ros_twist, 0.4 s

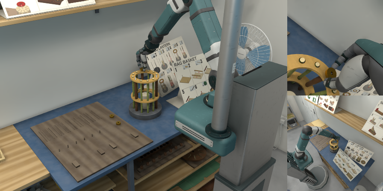R 636 -66 1099, 0 0 -100, 99 -14 0, 14, tips 15 27 125, 15 67 125, 7 44 70. Base. Camera -541 906 1764, 67 -56 -48, -65 -76 -2

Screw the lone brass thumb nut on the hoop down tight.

twist: {linear: {x: 0.000, y: 0.000, z: 0.000}, angular: {x: 0.00, y: 0.00, z: 0.00}}
gripper: {position: 0.008}
thumb: {thumb_x: -0.042, thumb_y: 0.018, thumb_z: 0.000}
index: {index_x: 0.043, index_y: -0.018, index_z: 0.000}
middle: {middle_x: 0.000, middle_y: 0.000, middle_z: 0.000}
cmd_vel: {linear: {x: 0.000, y: 0.000}, angular: {z: 0.000}}
